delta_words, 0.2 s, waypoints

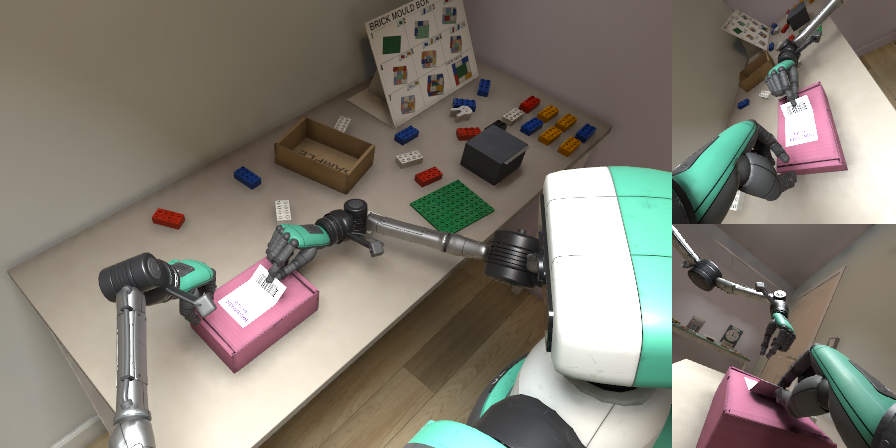R -75 857 664, -61 53 -59, -49 -84 -24, 0, tips 15 42 123, 17 51 125, 6 45 63, -10 43 55, -22 41 50. L -187 810 549, 0 100 -4, -40 -3 -92, 5, tips 15 -32 124, 15 -61 125, 6 -44 75, -10 -40 66, -21 -39 59. Base. Camera 945, 4 73 69, 100 -5 0

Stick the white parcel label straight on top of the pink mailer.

R right 0 tipaway 0t506523489i505476486m500499501r500500500l501500500 L right 20 down 10 away 19 cw 3 open 1t500500500i500499500m500500500r500499500l500500500 B500500500
